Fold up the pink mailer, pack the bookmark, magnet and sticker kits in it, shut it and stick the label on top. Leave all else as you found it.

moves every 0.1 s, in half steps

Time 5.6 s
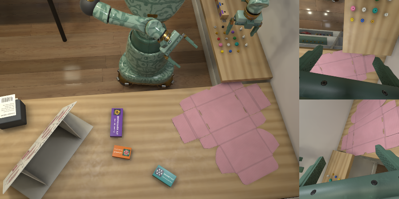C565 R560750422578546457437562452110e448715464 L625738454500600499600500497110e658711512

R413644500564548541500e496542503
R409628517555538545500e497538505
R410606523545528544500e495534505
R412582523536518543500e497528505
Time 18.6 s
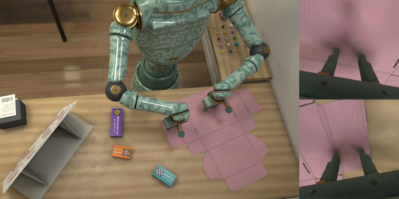C565 R550806355500600500409500459042e480742373 L600806382500600500409500459042e650747434

hold
hold
R498498500500500500472 L500500500500500500472
hold
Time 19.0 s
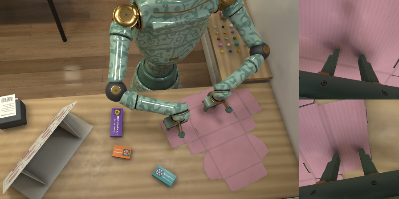C565 R550806355500600500409500459038e480742373 L600806382500600500409500459032e650747434

R500500502
R500500502 L498498502
L498500502
R500504500 L500504502
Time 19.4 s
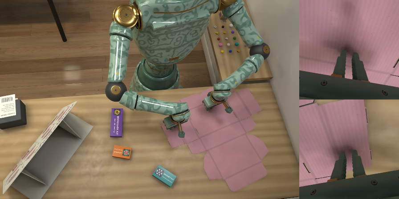C565 R550806355500600500409500459014e480742373 L600806382500600500409500459014e650747434

R500510500 L500510500
R500514502 L500512500
R498512502 L500512500
R498506500
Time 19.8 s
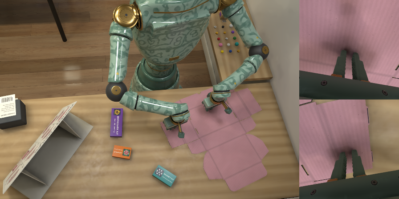C565 R550808355500600500409500459014e480744373 L600808382500600500409500459014e649748434

hold
hold
R492506499 L492504499
R483506496 L483504494
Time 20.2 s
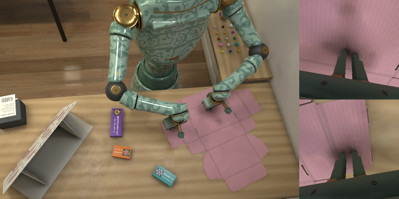C565 R549808355500600500409500459014e480744373 L600808382500600499409500459013e649748434

R475506493500502500500 L477504491502502500500
R469506492 L474504489
R467506493502502502500 L472504490500502500500
R467506493 L472504490500502500500
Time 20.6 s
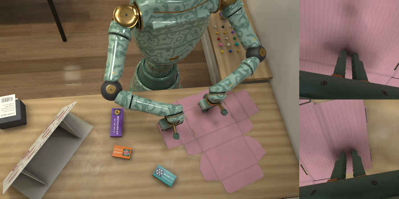C565 R544808353501600500408501460014e475743374 L595808380501600500408501460013e645748431

R466506491500504502500 L470504488500504502500
R464506491 L468504486
R462506491 L468504486
R462506491500502502500 L468504488500502500500
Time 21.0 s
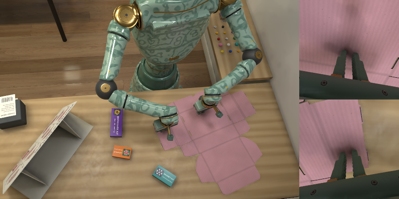C565 R537808352501600500408501462014e470743375 L588808377500600500408500462014e640748427

R462506491500504502500 L468504486500504500500
R464506491 L468504486
R466506491 L470504488
R466506491500502502500 L472504488500502500500
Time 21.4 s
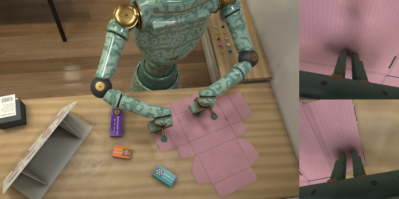C565 R531808350501600500407501463014e464742376 L582808374500600500407500463013e635748424

R467506493501504504500 L472504490
R469506492 L474504489500502500500
R473506494 L476504489
R477506495500502502500 L480504491500502500500
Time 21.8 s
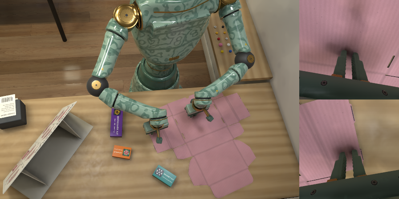C565 R526808348501600500406500465014e460741377 L577808372501600500406500465013e630748421

R483506496 L487504494
hold
hold
L500504500
R496502501502500502512 L500500500502500502513
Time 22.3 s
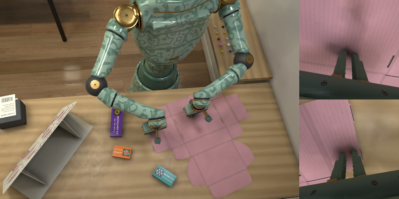C565 R525808348501600500406500466014e459741377 L576808372500600500406500465013e628748421

R499484504 L507484505
R503468510500500500524 L518466514500500502524
R514466526499498496500 L543466534496500503500
R522478543501498496513 L565482558497498505513
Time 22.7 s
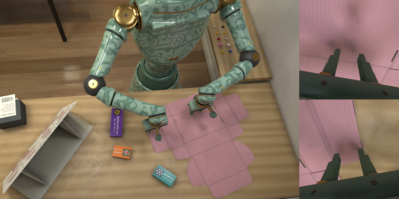C565 R526803352502600501406502465051e458739377 L582803377499600499406498465051e635746423

R528488553503498495500 L579492570499498506500
R530492552503498493513 L583494571499498506513
R530494554503498493500 L583494571499498506500
R528492555503498493512 L581492573499498506512
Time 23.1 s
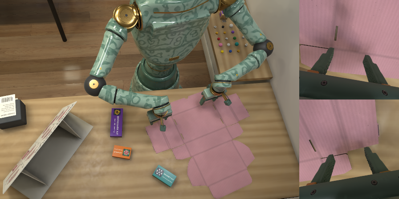C565 R531801362506600502407506464065e458739377 L597802390494600497407494464065e655746438

R528492555503498493500 L583494575499496504500
R525496551503498493503 L579498570499496504503
R519516536 L557516548501498504500
R509536519 L530536528
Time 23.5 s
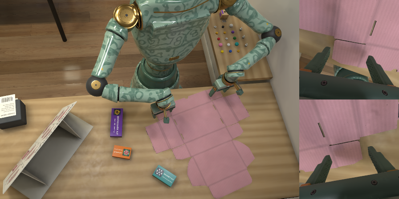C565 R537803372509599504408510463080e460741377 L613803404491599496408490462080e668743457

R503542508 L512542510
R500534502500498500500 L503536504
R498518502 L500520502
R498508500
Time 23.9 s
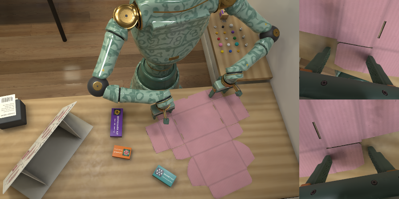C565 R537808373509600503408510462080e461745378 L614808405492600496408491462079e667746459

hold
hold
R510508513501492504500 L484510500502508498500
R519508522497486507500 L471508498503514493500
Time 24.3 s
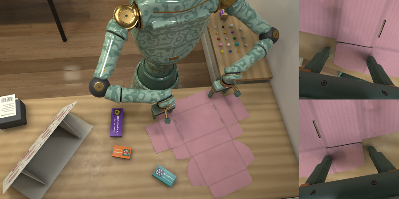C565 R537808373507600503409507460082e462745378 L613808405494600497407494463082e666746458

R519508522499488504500 L471506498
R512504510500494498500 L484504498498504502500
R505500505489498491500 L490500499486502500500
R505496505476500485500 L492496499471500494500e504516530
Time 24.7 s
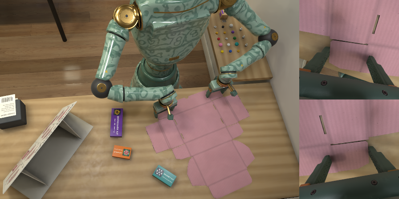C565 R540808375506600498411504455081e464746377 L611809405498600495406497467082e665747455

R505494503469502482500 L492492497465498493500e505520536
R506492501469506482500 L493490497465494493500
R508490499480516485500 L495490493475484495500
R508488497490524489500 L497490490486476500500
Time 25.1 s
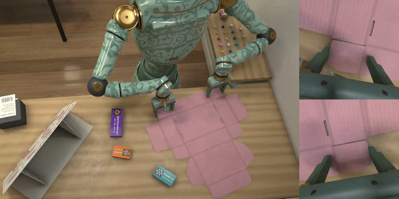C565 R540807375515596476407506463081e459748380 L611807404507596472408495460082e666750461

R508480497497518492500 L495480493490482503500
R510470501499506492488 L491470495493494505488
R511464505 L487464496495502505500
R518464510501496494500 L479464493
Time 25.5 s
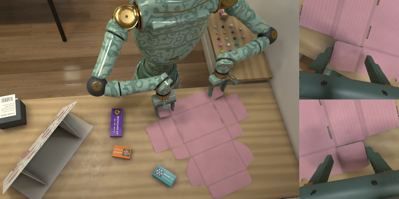C565 R540800374516595473406507467072e459746380 L610801403508595469410493456072e666749460

R526468512501494496500 L472468490499506504500
R534472513501492496488 L466472487499508504488
R536474515504492497500 L464474485501508504500
R534476515506494497494 L466476485503506506494
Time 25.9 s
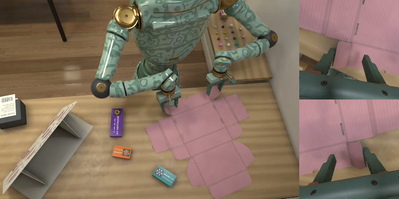C565 R546795377518595475408508463055e464744377 L604795401505595470408492461055e664747454

R535476517505496493500 L462476487499504508500
R538480523507498489500 L456480488496500513500
R542494522510500482500 L456494488493500519500
R541508518511500476500 L460508486491500525500
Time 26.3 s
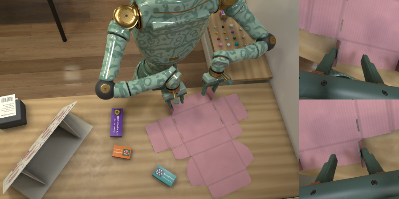C565 R555792381528594481409519462055e469745376 L595793398494594467409481462055e662748450

R534518515512500474500 L466518487490500528500
R528524512512500474500 L470524488490500528500
R522530511511500478500 L475530491491502523500
R518532510510498482500 L481532495495502519500
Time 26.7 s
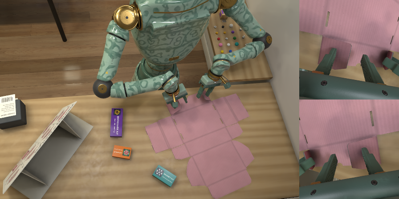C565 R560797383543590489414537465054e465752380 L589798396477589461414463464055e661754457

R511534507507498489500 L490534497498500512500
R507534503 L494534499
R502522502 L496522501
R498504500498500500500 L500506502500500498500
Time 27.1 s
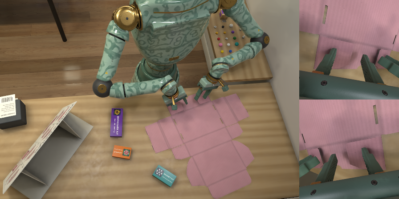C565 R562803384546588491416541465054e464755383 L588803395474588461416459465054e660758460

R490480497489504506500 L508480503498498488500
R479462493478506513490 L519460507492494475490
R462464485456508518500 L537462517482490456500
R447480479436512521486 L552480525470488442475
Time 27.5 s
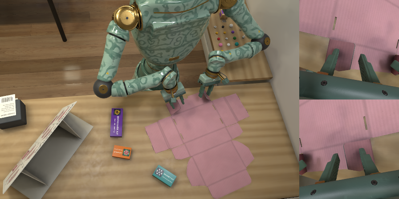C565 R556797382537588468411523461032e465753381 L594797398497588452410477463032e660756457

R444500478426510517500 L558502524459490435500
R451514481427508512500 L551516521457492439500
R468512490453504509500 L528512514472496461500
L509502507490498483500
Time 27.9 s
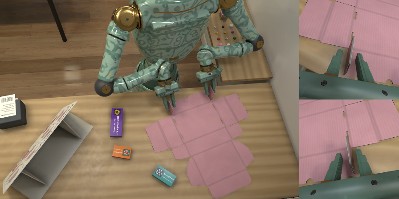C565 R547799378528570434408500461030e465760386 L602799401527570434408500462030e656763460

R500500498496500501500 L502500500
R500500500
hold
hold
hold
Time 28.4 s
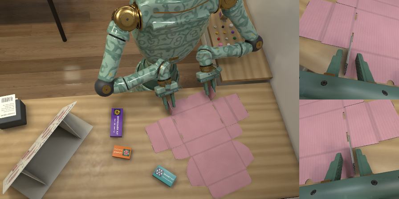C565 R547799378528570434408500461030e465761387 L602800401528569434408500461030e655764460

R498500500500502500470 L498500500500500500470
R496500501502502502500 L498498498502502502500
R497496492520502509500 L499496490520502509500
R498492484541502516500 L499492482541500516500
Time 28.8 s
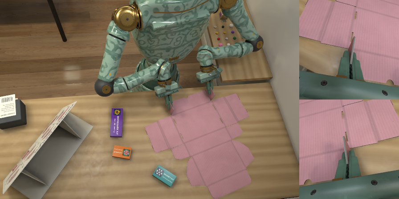C565 R547799378525574438407500462002e466760386 L602799401526574438407500462003e656763459

R497490480551502519500 L499490478549500519500
R497492478551502521500 L499492476551502521500
R497494480551502521500 L499494476551502521500
R497496480551502521500 L501496476551502521500
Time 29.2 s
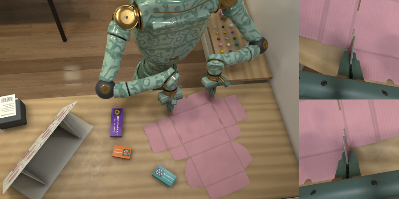C565 R547797373512594469407500463002e469751379 L602797396513594468407500463003e656756450

R497498478551504521500 L499498476553500521500
R497502478551504521500 L499502476553500519500
R497504480551502521500 L499504478553502519500
R497506480549502519500 L499506478551500519500
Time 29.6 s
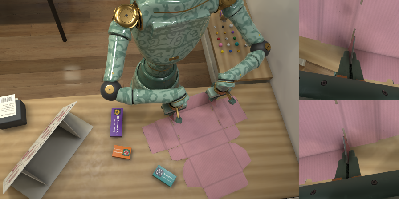C565 R547796369498600507407500464002e476744374 L602797390498600506407501465003e653749439

R499510480549502519500 L501510480549500519500
R499510482547502520500 L503512481549500519500
R502512484543502518500 L504514483547500518500
R504512485537500517500 L504514485540500514500
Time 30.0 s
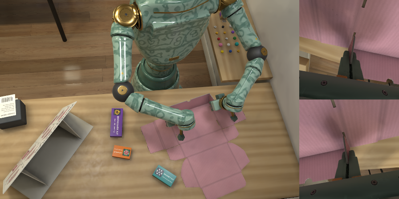C565 R547798365485589543406501465002e490741372 L603798386484589542406500465003e643745427

R503508492522500511500 L503510492523500509500
R501504496
hold
hold
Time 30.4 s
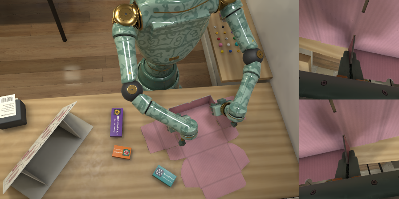C565 R547799364481583552407500464002e497740372 L603799384481584551406500465002e639744423

R498496502489500495520 L499498504489500495520
R499484504477500491528 L499486506477498491528
R495456505460500486500 L501456508460498486500
R492430499447500479520 L507430505445500480520e565484545
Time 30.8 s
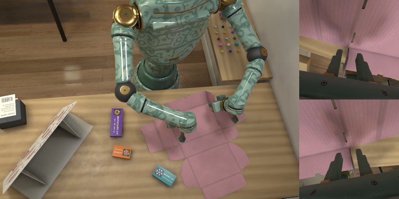C565 R547795364486592537407500464030e488739371 L603795385486592537407500464030e646743428

R480428471440502472500 L535428491437500481500
R469444438441500470519 L565444473435498485519
R471472409452500472500 L586472449446498489500
R481500394467500478506 L587500433461500493506
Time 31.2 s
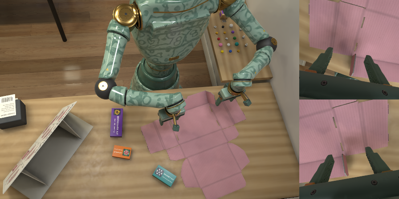C565 R542783352507600496407505464069e469737372 L615783380498600493407495465070e658743441

R505530390488500490500 L569532416484500500500
R526554397508500499504 L547554404505500505504
R538562412517500504500 L532562409515500506500
R538558424517500504500 L521560418515500506500
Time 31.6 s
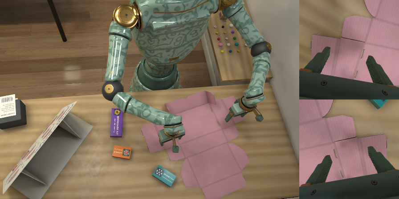C565 R545790333511599495407508465080e479741372 L626790363496599489407492465080e651747435

R533556445512498502500 L512560440513500506500
R522564473508498501500 L505566465507500505500
R511566490504500499500 L500564484501500504500
R504552499 L497552496
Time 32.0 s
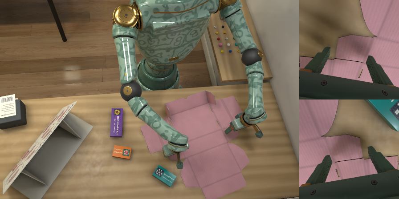C565 R550805322509599504407510465080e497743373 L629805352491599497407490464080e639748426

R503534504 L496536503
L498518502
L498518502502500502500
hold
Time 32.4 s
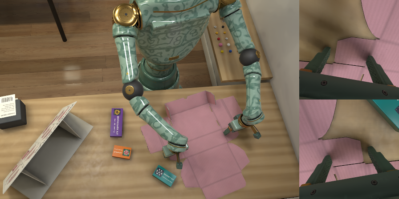C565 R551807322509600503407509465079e498744374 L628807351492600496407491465079e637748425

hold
R513512508501492504500 L486512498502508500500
R522510515499486508500 L475510495503514495500
R524508513501488504500 L473508494502512498500
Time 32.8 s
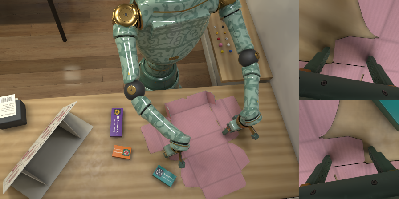C565 R552808323504600501408504460079e500744374 L627808351496600498405496469081e635748424

R515506506500494498500 L483504494498506502500
R507502505489500491500 L489500495486502500500
R505498503476502485500 L492496497471500496500
R505496503467502484500 L492492499465498493500
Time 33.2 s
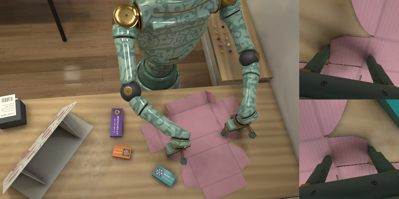C565 R553808323509599492409505459081e493747374 L626808350500599488405496470081e639751428

R507494505467506484500 L494492499465494493500
R508492503480516487500 L495492495475484497500
R508490499492524489500 L497492492486476502500
R510482497497518492500 L495482493492484503500
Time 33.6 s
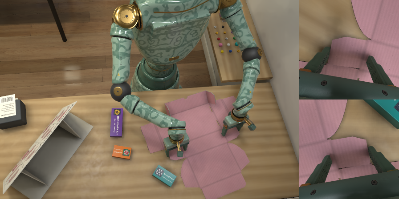C565 R554806323515596474405506468081e484750376 L626806349506595471408494461081e644755434

R510474503497506494489 L491472495495494505489
R511466507499498496500 L488464498497500505500
R518464510501496496500 L481464497498504502500
R528470512501494496500 L473470492501506504500
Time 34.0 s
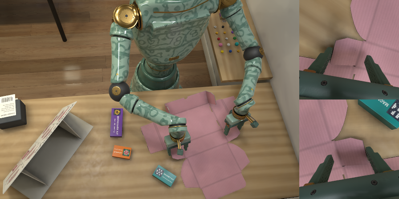C565 R555799322516595472405507470071e483747375 L625799349507595468409493460071e645753434

R534474515504492497488 L466474489501508504489
R539476517506492497500 L462476487501508504500
R536478515506494499495 L464478489503506504494
R537478519505496495500 L460478491501504508500
